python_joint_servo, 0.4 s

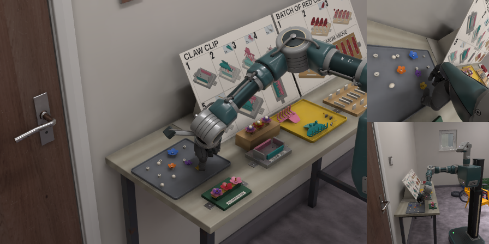R joints 95 9 -116 85 69 -91 136, 575 -4 20, 1 0 -100, 57 -82 1, 11, tips 17 28 106, 17 66 108, 6 43 74, -10 40 66, -22 39 59. Torso joints 629. Camera -207 1178 1056, 49 -69 -53, -82 -57 -2
arm.servo_j([1.654, 0.151, -2.032, 1.488, 1.207, -1.581, 2.365])
arm.gripper.move(0.011)
arm.move_thumb(0.017, 0.028, 0.106)
arm.move_index(0.017, 0.066, 0.108)
arm.move_middle(0.006, 0.043, 0.074)
arm.move_ring(-0.010, 0.040, 0.066)
arm.move_little(-0.022, 0.039, 0.059)
torso.move(0.629)

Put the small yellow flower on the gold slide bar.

arm.servo_j([1.644, 0.149, -2.036, 1.485, 1.195, -1.574, 2.368])
